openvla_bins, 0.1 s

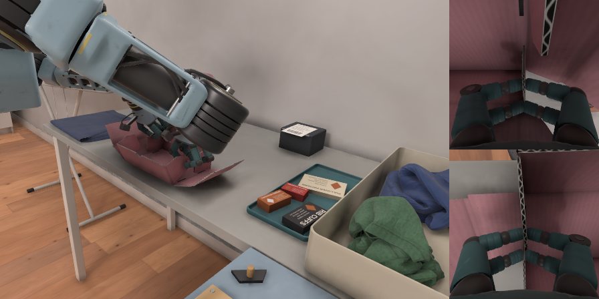R -92 52 858, -5 93 37, -75 -28 60, 0, tips 19 -5 108, 19 9 109, -19 7 108, -19 -7 108. L -208 -43 1017, 30 67 68, -75 -28 60, 0, tips 19 6 109, 19 -7 109, -19 -5 107, -19 5 106. Base. Camera 404, 5 -93 -38

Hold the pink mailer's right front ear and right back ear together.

128 128 128 128 128 128 0 128 128 128 128 128 128 128 128 128 128 128 128 128 128 128 128 128 128 0 128 130 130 128 123 131 128 124 130 128 133 130 128 128 128
